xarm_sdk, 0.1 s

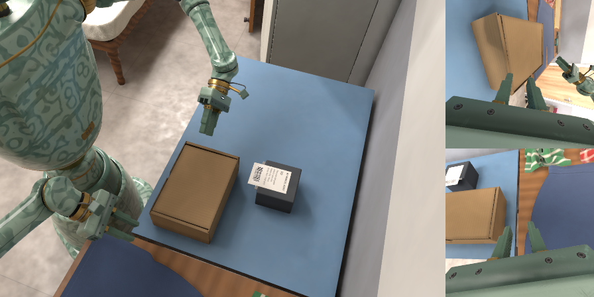R 404 -222 145, 73 12 -67, 18 -98 1, 30. L 461 145 132, 4 -85 -52, -34 -50 80, 27. Base. Camera 751 -496 1063, -20 53 -83, 94 35 0
right.set_servo_cartesian([404.0, -221.7, 144.8, 179.2, -47.9, 10.8])
right.set_gripper_position(229)
left.set_servo_cartesian([461.1, 145.2, 132.1, 123.1, -18.0, -8.8])
left.set_gripper_position(209)
base.move(0.0, 0.0, 0.0)

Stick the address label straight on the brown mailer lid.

right.set_servo_cartesian([403.8, -221.7, 144.5, 179.2, -47.9, 10.8])
left.set_servo_cartesian([463.9, 155.4, 126.6, 116.2, -14.5, -2.4])
base.move(0.1, 0.0, 0.0)
